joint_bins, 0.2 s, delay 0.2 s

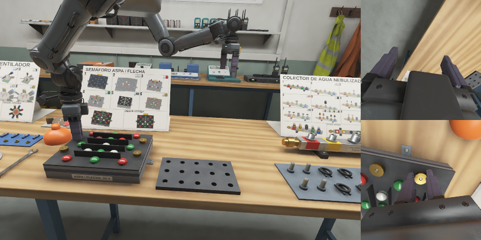R joints -47 53 -88 102 57 -31 48, -250 -274 70, 0 0 -100, -3 100 0, 25. L joints 24 -11 -39 89 16 -115 25, 461 -51 271, 0 0 -100, 0 -100 0, 94. Torso joints 689. Base. Camera -104 -979 399, 30 88 -38, 95 -30 4

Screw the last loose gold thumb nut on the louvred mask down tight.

120 127 139 129 125 131 205 0 128 128 128 128 128 128 128 255 127 128 128 128
